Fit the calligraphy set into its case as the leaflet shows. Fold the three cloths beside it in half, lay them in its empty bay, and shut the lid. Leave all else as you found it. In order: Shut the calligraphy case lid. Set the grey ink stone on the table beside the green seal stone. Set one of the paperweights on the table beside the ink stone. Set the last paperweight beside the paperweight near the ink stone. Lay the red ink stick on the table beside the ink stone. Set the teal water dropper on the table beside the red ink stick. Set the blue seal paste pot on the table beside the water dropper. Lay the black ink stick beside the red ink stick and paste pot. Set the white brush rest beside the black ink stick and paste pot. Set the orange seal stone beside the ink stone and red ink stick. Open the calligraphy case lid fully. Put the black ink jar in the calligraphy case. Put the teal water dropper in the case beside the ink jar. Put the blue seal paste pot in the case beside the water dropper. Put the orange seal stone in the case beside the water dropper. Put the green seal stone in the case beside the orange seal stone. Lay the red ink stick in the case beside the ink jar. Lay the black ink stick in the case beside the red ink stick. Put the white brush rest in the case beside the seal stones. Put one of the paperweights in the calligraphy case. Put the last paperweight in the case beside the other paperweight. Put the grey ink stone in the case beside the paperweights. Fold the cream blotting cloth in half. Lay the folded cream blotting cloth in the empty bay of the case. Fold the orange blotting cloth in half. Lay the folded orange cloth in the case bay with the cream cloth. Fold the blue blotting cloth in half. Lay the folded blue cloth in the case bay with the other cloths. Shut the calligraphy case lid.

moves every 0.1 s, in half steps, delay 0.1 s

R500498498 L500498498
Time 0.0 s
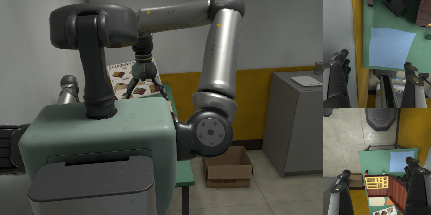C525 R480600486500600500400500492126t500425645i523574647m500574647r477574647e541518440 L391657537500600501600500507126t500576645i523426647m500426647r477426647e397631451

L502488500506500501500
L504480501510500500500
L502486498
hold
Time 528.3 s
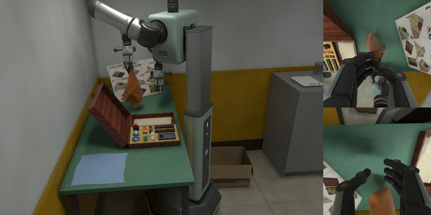C525 R489676709495600497512497401026t500478644i523523646m500522646r477522646e497572778 L440630704501600500508500600000t500499642i523486647m500484648r477486646e410530643

R491494503494488509500t500497501 L502498498502522500500
R489492502494488509500 L501498496500524500500
R489492504492486511500 L501498496500526500500
R487492506492484511500 L500498498500526500500
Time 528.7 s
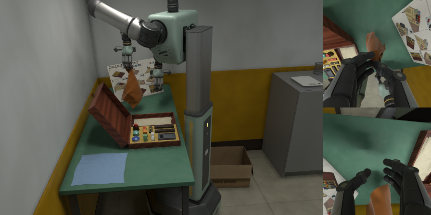C525 R486675710490599492520494402029t500476645i523523646m500523646r477523646e503572782 L440630704501600500523500597000t500499642i523486647m500484648r477486646e410529643

R487492506492484511500 L502498498500528500500
R485492506490484513500 L503498496500532500500
R483492505490484513500e578514521 L501498496502532500500
R483492505492482513500 L501498496502532500500
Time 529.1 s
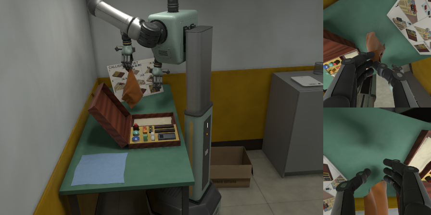C525 R483674712483597484532490406029t500476645i523523646m500523646r477523646e517571787 L440630705500600500544500590000t500498642i523486647m500484648r477486646e411528643

R485492506492482515500 L501498496500534500500
R483492505490482515500 L501498496500536500500
R481490507490482515500 L500498498500536500500
R478490509489480516500 L500500498500538500500
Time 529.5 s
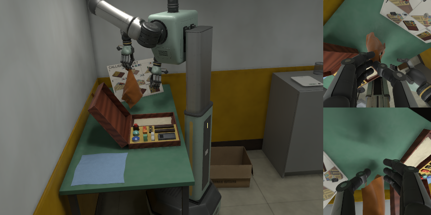C525 R478672713475593473547487413029t500476645i523523646m500523646r477523646e534573791 L440630704500600500568500573000t500498642i523486647m500484648r477486646e412526643

R481490507489480516500 L501500496500538500500
R481490507490480515500 L501498496502536498500
R481490507490480515500 L501498496502536498500
R481490507490480515500 L501498496500538500500e510486504
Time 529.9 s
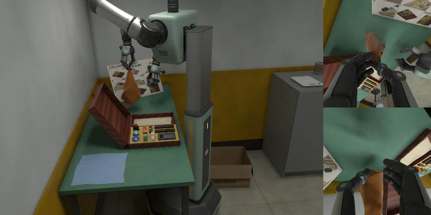C525 R474670715470587461561487422029t500476645i523523646m500523646r477523646e543572791 L440630705501600500586499551000t500498641i523486647m500484648r477486646e413525643

R483492505492480515500 L501498496500536500500
R483492507492482515500 L502498498500534500500
R483492507490482515500 L500498498500534500500
R483492505490482513500 L501498496502534500500
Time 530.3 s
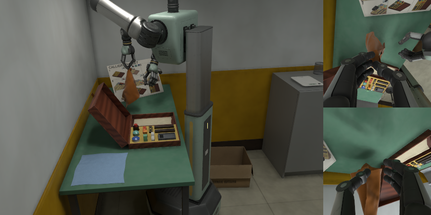C525 R470668717467581451573489433029t500476645i523523646m500523646r477523646e546572791 L440630705500600500597500526000t500498641i523486647m500483648r477486646e415522644

R481492505492482513500 L501498496502534500500
R483492505492484513500 L501500496500532500500
R485492506492486511500 L501500496500530500500
R485492504492486511500 L501498496500528500500
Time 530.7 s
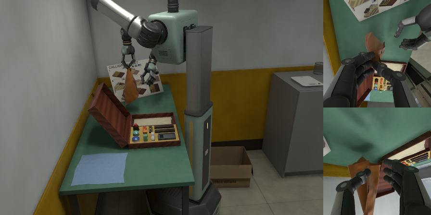C525 R466667719467574442581492443029t500476645i523523646m500523646r477523646e546572791 L440630705500600500600500504000t500498641i523486647m500483648r477486646e415521644

R485492504492486511500 L501498496500526500500
R487494504494486509500 L501498496500524498500
R487494504494488509500 L501498496500522498500
R488494502494490509500 L500498498502520500500
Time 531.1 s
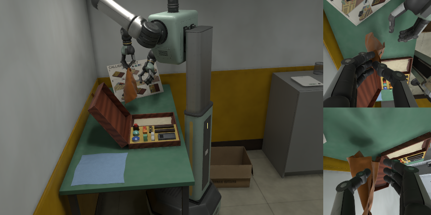C525 R463665720468568435588495452029t500476645i523523646m500523646r477523646e544573791 L440630704500600500599500484000t500498641i523486647m500483648r477486646e416520644

R492496501495490507500 L500498498502518500500
R494496501495492505500 L503498496500516500500
R494496501497494506500 L501498496500514500500
R494496499497494504500 L501498496500512500500
